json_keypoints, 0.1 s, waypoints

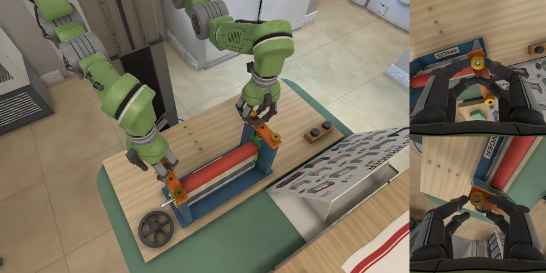R 534 -153 229, 0 0 -100, 90 44 0, 33, tips 18 -24 147, 18 24 146, -18 24 147, -18 -24 146. L 541 158 229, 0 0 -100, 30 95 0, 18, tips 19 17 146, 18 -17 146, -18 -5 141, -18 5 142. Base. Camera 851 -181 800, -48 26 -83, 51 86 -3
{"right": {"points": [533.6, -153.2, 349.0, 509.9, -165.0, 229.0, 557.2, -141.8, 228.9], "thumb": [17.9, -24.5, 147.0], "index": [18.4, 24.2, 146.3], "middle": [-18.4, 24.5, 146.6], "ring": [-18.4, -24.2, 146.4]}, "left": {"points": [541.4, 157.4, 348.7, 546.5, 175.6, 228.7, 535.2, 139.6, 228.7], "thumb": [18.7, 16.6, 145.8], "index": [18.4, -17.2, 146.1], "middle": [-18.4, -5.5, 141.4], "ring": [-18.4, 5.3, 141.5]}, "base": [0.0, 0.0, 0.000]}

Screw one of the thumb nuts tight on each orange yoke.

{"right": {"points": [533.3, -154.0, 349.6, 516.7, -162.5, 229.6, 550.1, -146.0, 229.6], "thumb": [18.3, -15.9, 147.0], "index": [18.4, 17.3, 146.3], "middle": [-18.4, 15.9, 146.6], "ring": [-18.4, -15.7, 146.4]}, "left": {"points": [531.2, 147.1, 349.1, 541.2, 152.4, 229.1, 520.8, 142.1, 229.1], "thumb": [18.2, 6.4, 142.4], "index": [18.4, -0.5, 140.3], "middle": [-18.4, -3.8, 141.2], "ring": [-18.4, 3.5, 141.5]}, "base": [0.4, -0.5, 0.000]}
